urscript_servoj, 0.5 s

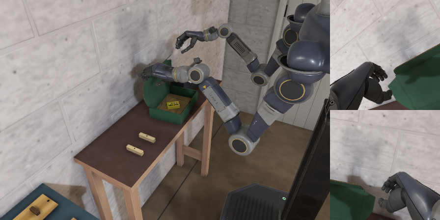R joints 38 34 -29 103 34 -60 18, 615 -224 251, 52 42 -74, 85 -20 49, 22, tips 15 28 124, 21 65 125, 4 65 125, -12 66 122, -28 68 109. L joints -10 26 -5 105 -12 -56 19, 616 96 232, 62 -12 -78, -79 -5 -62, 35, tips 15 -23 125, 21 -73 125, 4 -73 125, -12 -75 122, -28 -104 102. Torso joints 620. Base. Camera 147 944 767, 36 -73 -58, -91 -42 -4
servoj([0.6585, 0.5960, -0.5033, 1.7915, 0.5970, -1.0424, 0.3214]) # right
rq_move(196) # right
set_thumb([0.015, 0.028, 0.124]) # right
set_index([0.021, 0.065, 0.125]) # right
set_middle([0.004, 0.065, 0.125]) # right
set_ring([-0.012, 0.066, 0.122]) # right
set_little([-0.028, 0.068, 0.109]) # right
servoj([-0.1682, 0.4510, -0.0930, 1.8317, -0.2011, -0.9816, 0.3310]) # left
rq_move(163) # left
set_thumb([0.015, -0.023, 0.125]) # left
set_index([0.021, -0.073, 0.125]) # left
set_middle([0.004, -0.073, 0.125]) # left
set_ring([-0.012, -0.075, 0.122]) # left
set_little([-0.028, -0.104, 0.102]) # left
set_torso([0.620])
set_base([0.000, 0.000, 0.0000])

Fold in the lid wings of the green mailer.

servoj([0.5464, 0.6525, -0.5155, 1.7034, 0.5009, -0.9845, 0.4134]) # right
set_thumb([0.015, 0.029, 0.125]) # right
set_middle([0.004, 0.066, 0.126]) # right
set_ring([-0.012, 0.067, 0.122]) # right
servoj([-0.0818, 0.5848, 0.0035, 1.7058, 0.1690, -1.0266, 0.3285]) # left
rq_move(225) # left
set_thumb([0.016, -0.040, 0.121]) # left
set_index([0.021, -0.059, 0.123]) # left
set_middle([0.004, -0.063, 0.124]) # left
set_ring([-0.012, -0.066, 0.122]) # left
set_little([-0.027, -0.088, 0.109]) # left
set_base([0.000, 0.000, 0.0001])
